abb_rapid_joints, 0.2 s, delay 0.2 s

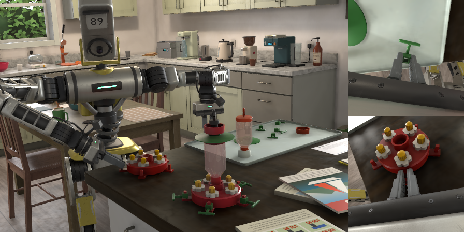R joints 106 47 -128 114 -29 14 -69, 425 -42 32, 17 81 -56, 98 -20 0, 7. L joints 123 96 -118 136 -88 96 35, 275 348 48, 0 -1 -100, -10 -99 1, 15. Torso joints 407. Base. Camera 1742 -346 486, -91 34 -22, 36 93 -5
T_ROB_R: MoveAbsJ [105.9,46.7,-128.3,114.0,-29.3,13.6,-69.0], vmax, fine, tool0;
T_ROB_R: g_MoveTo 7.3;
T_ROB_L: MoveAbsJ [123.2,95.9,-117.8,135.5,-88.3,95.6,34.6], vmax, fine, tool0;
T_ROB_L: g_MoveTo 14.8;
Set_torso [406.8];
Set_base [0.0,0.0,0.0];

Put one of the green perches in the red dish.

T_ROB_R: MoveAbsJ [106.0,46.7,-128.4,114.1,-29.4,13.5,-69.0], vmax, fine, tool0;
T_ROB_R: g_MoveTo 0.5;
T_ROB_L: MoveAbsJ [124.8,73.5,-117.0,126.4,-78.6,89.5,40.0], vmax, fine, tool0;
T_ROB_L: g_MoveTo 6.8;
